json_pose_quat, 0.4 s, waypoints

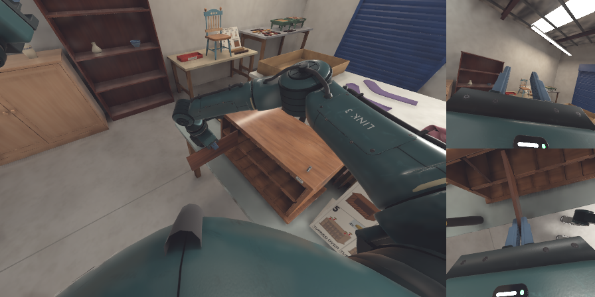R 526 -57 214, 17 -39 -90, -92 -40 0, 5. L 521 260 667, 89 -9 46, -10 -100 0, 42. Base. Head -11 47. Camera 107 -15 650, 67 -13 -73, -18 -98 0
{"right": {"position": [0.526, -0.057, 0.214], "rotation": [0.120, 0.815, -0.537, 0.184], "gripper": 0.005}, "left": {"position": [0.521, 0.260, 0.667], "rotation": [0.040, 0.521, -0.027, 0.852], "gripper": 0.042}, "base": [0.000, 0.000, 0.000], "head": [-0.185, 0.824]}

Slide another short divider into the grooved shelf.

{"right": {"position": [0.529, -0.065, 0.210], "rotation": [0.118, 0.817, -0.535, 0.179], "gripper": 0.000}, "left": {"position": [0.521, 0.260, 0.666], "rotation": [0.043, 0.521, -0.027, 0.852]}}
